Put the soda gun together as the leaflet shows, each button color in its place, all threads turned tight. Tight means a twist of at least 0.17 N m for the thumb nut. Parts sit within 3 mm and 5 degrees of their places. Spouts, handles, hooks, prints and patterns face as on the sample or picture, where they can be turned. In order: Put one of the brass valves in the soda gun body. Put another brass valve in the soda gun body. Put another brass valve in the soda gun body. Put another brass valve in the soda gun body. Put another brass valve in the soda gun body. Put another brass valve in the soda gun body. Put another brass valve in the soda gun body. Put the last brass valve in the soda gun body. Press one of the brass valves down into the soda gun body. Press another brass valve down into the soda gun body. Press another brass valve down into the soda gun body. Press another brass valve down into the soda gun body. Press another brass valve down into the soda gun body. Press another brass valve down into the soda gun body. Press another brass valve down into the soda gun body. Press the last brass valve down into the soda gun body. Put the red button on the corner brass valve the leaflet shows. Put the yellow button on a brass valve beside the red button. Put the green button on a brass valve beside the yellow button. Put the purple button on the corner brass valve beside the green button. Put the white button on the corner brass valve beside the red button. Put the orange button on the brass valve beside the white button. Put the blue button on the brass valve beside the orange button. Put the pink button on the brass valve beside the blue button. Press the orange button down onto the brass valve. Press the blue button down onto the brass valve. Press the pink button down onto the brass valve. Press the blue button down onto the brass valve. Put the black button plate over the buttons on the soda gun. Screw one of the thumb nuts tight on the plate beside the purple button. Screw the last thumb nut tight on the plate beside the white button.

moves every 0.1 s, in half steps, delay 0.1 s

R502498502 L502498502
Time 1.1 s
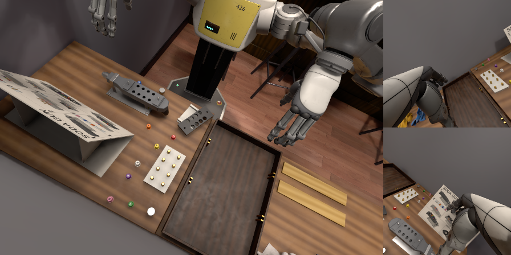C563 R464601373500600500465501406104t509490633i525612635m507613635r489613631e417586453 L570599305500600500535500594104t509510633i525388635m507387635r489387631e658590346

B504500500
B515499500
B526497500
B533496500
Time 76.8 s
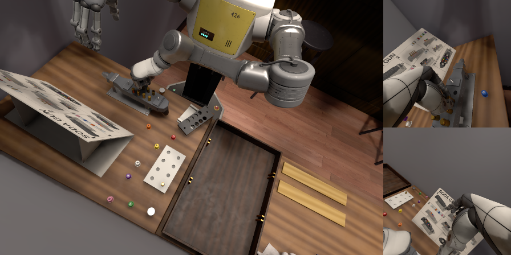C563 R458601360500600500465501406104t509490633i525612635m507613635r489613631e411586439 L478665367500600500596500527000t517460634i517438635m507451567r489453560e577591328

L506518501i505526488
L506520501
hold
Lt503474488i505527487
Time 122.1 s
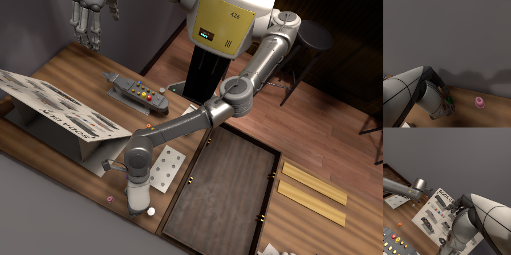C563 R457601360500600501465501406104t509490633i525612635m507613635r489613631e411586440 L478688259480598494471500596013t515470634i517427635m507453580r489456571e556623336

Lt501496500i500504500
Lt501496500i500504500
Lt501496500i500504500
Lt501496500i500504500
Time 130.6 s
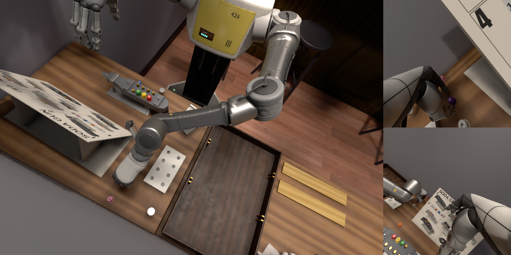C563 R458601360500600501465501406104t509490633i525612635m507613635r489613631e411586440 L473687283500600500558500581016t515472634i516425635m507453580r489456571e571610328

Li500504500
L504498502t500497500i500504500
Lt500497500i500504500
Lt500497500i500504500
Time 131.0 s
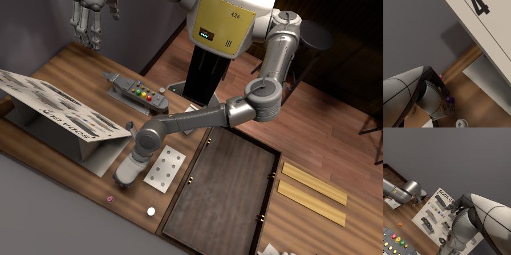C563 R458600360500600500465501406104t509490633i525612635m507613635r489613631e411586440 L473688283500600500558500581010t515468634i517430635m507453580r489456571e571612328

Lt500497500i500505500
Lt500497500i500505500
L502494502t501497500i501505500
L502476502t500495499i501506498m500500499
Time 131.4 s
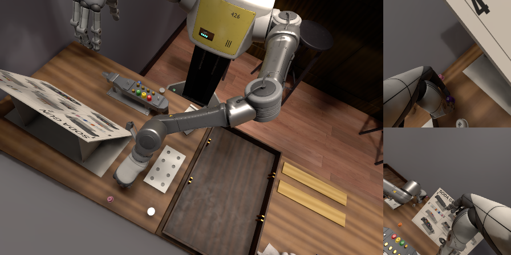C563 R458601360500600500465501406104t509490633i525612635m507613635r489613631e411586440 L473689283500600500558500581006t516466634i517434636m507453580r489456571e571612328

L504454504t501482494i503518493m500500497r500500498
L502430520500504500500t503470488i505528487m500500496r500500497e506450503
L502414538500508500500t504468486i506529485r500500497
L503412558500508500500t504468486i506531485m500500497r500500497
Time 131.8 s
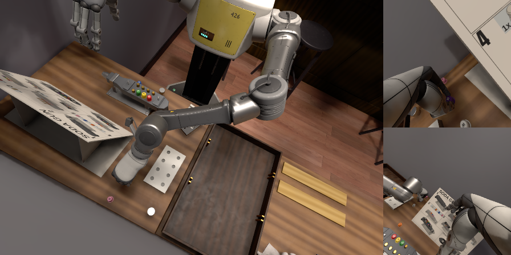C563 R458601360500600501465501406104t509490633i525612635m507613635r489613631e411586440 L472680285500600500559500581003t516464634i517437635m507453578r489456569e572605328

L501422574500508500500t504468486m500500497r500500497
L498432584500510500500t503468486m500500497r500500497
L500438588502510498500t503469486m500500497r500499497e505446513
L499444594502508498500t503469486m500500497r500499497
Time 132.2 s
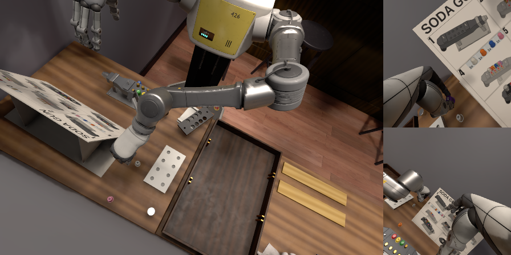C563 R458600360500600500465501406104t509490633i525612635m507613635r489613631e411586440 L472664299500600499564501577002t516464634i517437635m507453574r489456565e577593328

L499452598502508498500t503469486m500500497r500499497
L498464604502508500500t503469486i506531484m500500497
L498476608502510500500t503469486m500500497r500499498e487472515
L498488608500510498500t503469486m500499498e480476516
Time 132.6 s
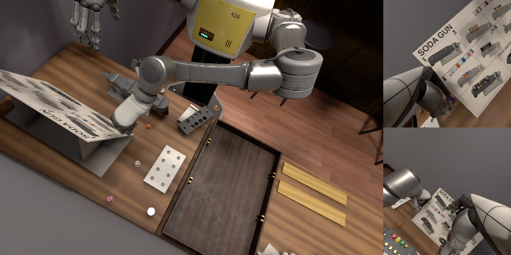C563 R458600360500600500465501406104t509490633i525612635m507613635r489613631e411586440 L471654319500600500569500573002t516463633i517437635m507453570r489455562e577583331

L498494610500508498500t503469486m500499498r500499499e474484518
L498498610502508500500t504469486e472488517
L498500608502510500500t504469486e468490519
L498504606502510500500t504469486e464492521
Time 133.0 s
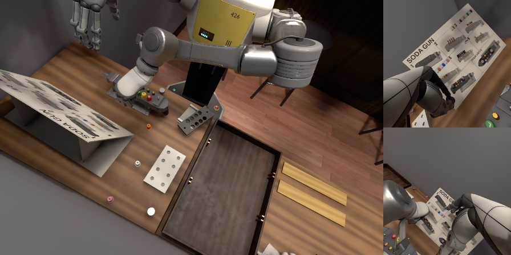C563 R457601360500600501465501406104t509490633i525612635m507613635r489613631e411586439 L470652342500600499573500568003t516463633i517437635m507452568r489454560e573579335

L501510599500508500500t504469486
L500520568t504469486
L501530534t504469486
L503522512502502498500t504469486
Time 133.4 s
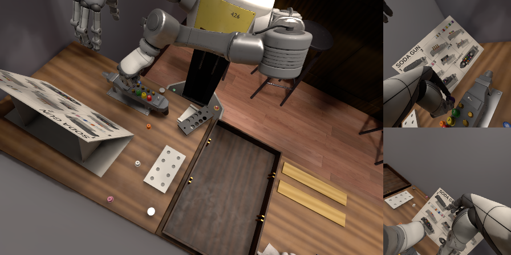C563 R458600360500600500465501406104t509490633i525612635m507613635r489613631e411586439 L469655362500600499577501564003t516463633i517437635m507452567r489454560e566578338

Lt504469486
Lt504469486
Lt504469486
L502500502t504469486
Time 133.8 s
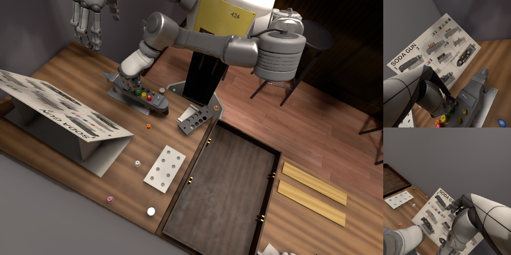C563 R458601360500600501465501406104t509490633i525612635m507613635r489613631e411586439 L469658363501600500577500563003t516463633i517437635m507452567r489454560e565580338

L502512500t504469486
L504524498t504469486
L504524498t504469486
L504518500t504469486
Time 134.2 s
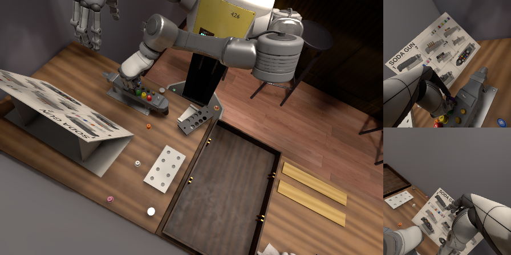C563 R457601360500600500465501406104t509490633i525612635m507613635r489613631e411586439 L469660363501600500577499563003t516463633i517437635m507452567r489454560e564582338

L504510502t504469486
L504504502t504469486
L500502498t504469486
L498502496t504469486
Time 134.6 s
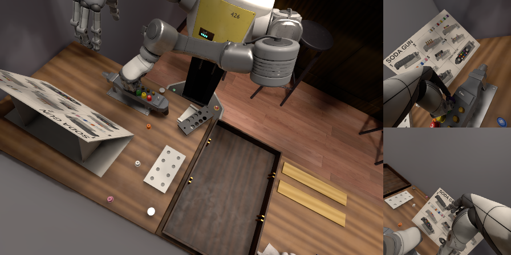C563 R458600360500600500465501406104t509490633i525612635m507613635r489613631e411586439 L469663363501600500577500563003t516463633i517437635m507452567r489454560e564584337

L500504498t504469486
L504504502t504469486
L506510505t504469486
L506516503t504469486
